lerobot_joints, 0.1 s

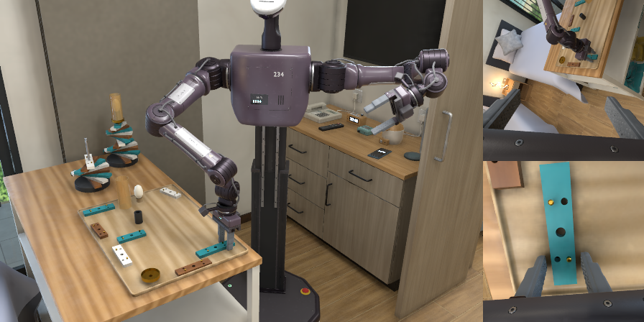R joints 70 29 -107 90 -64 -20 20, 427 -120 20, 4 -4 -100, -76 -65 0, 44. L joints 92 100 -69 107 -77 60 158, 387 334 472, 20 -84 -50, -55 33 -77, 110. Torso joints 867. Base. Camera 1786 101 951, -91 -11 -41, -12 99 0
{"right_j1.pos": 70.1, "right_j2.pos": 28.9, "right_j3.pos": -106.6, "right_j4.pos": 90.1, "right_j5.pos": -64.4, "right_j6.pos": -20.5, "right_j7.pos": 19.7, "right_grip.pos": 40, "left_j1.pos": 92.0, "left_j2.pos": 100.3, "left_j3.pos": -69.3, "left_j4.pos": 107.4, "left_j5.pos": -77.2, "left_j6.pos": 60.2, "left_j7.pos": 158.2, "left_grip.pos": 100, "t1.pos": 866.5, "forward.pos": 0.0, "left.pos": 0.0, "turn_left.pos": 0.0}

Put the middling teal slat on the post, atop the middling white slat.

{"right_j1.pos": 70.1, "right_j2.pos": 28.9, "right_j3.pos": -106.6, "right_j4.pos": 90.1, "right_j5.pos": -64.5, "right_j6.pos": -20.5, "right_j7.pos": 19.8, "right_grip.pos": 4, "left_j1.pos": 92.0, "left_j2.pos": 100.3, "left_j3.pos": -69.3, "left_j4.pos": 107.5, "left_j5.pos": -77.2, "left_j6.pos": 60.2, "left_j7.pos": 158.2, "left_grip.pos": 100, "t1.pos": 866.5, "forward.pos": 0.1, "left.pos": 0.0, "turn_left.pos": 0.0}
